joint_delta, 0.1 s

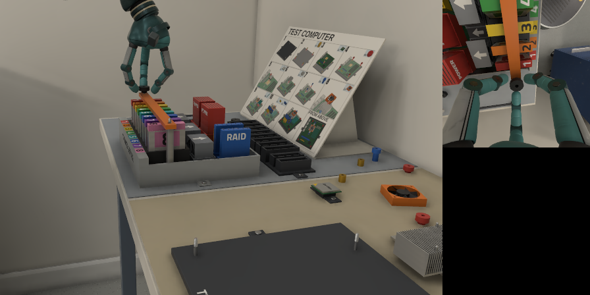R joints 9 32 63 -33 -87 -104, 548 -122 136, -1 11 -99, -8 99 11, 33, tips 0 -25 152, 21 12 153, -21 12 152. Torso joints 825. Base. Camera -360 -639 331, 89 32 -32, 34 -94 3

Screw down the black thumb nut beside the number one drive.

R516455579589622211501t500500500i500500500m500500500 B500500500
